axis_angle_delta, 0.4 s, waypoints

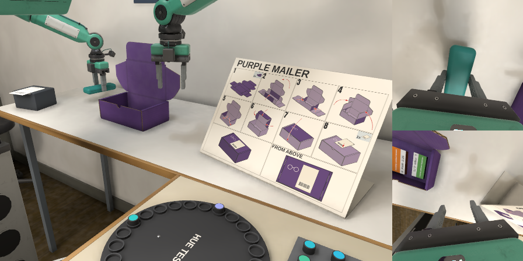R 375 -223 181, 1 0 -100, 42 -91 0, 61. L 575 323 56, 0 1 -100, -21 -98 -1, 54. Base. Camera -361 -737 398, 80 46 -38, 50 -86 1

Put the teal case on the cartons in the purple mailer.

right position: 0.0 0.0 0.0
left position: -3.1 -0.5 7.2; rotation: -0.02 0.01 -1.00 14.3; gripper: 5.1
base: 0.0 0.0 0.0
